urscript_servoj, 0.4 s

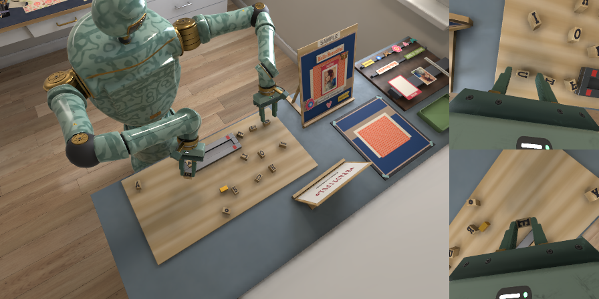R joints 118 11 -101 98 -141 121 88, 543 -61 106, 32 -33 -89, -70 -71 1, 29. L joints 122 78 -111 119 -123 78 -167, 523 363 68, 38 -6 -92, -15 -99 0, 50. Torso joints 194. Base. Camera 870 -184 913, -35 31 -88, 62 79 3
servoj([2.0587, 0.1961, -1.7586, 1.7076, -2.4621, 2.1166, 1.5319]) # right
rq_move(188) # right
servoj([2.1273, 1.3537, -1.9287, 2.0743, -2.1547, 1.3534, -2.9080]) # left
rq_move(139) # left
set_torso([0.194])
set_base([0.000, 0.000, 0.0000])

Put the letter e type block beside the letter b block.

servoj([2.0484, 0.0276, -1.7510, 1.5403, -2.4339, 2.2782, 1.7279]) # right
rq_move(252) # right
servoj([2.1253, 1.3544, -1.9290, 2.0760, -2.1570, 1.3514, -2.9036]) # left
set_base([0.000, 0.000, 0.0001])
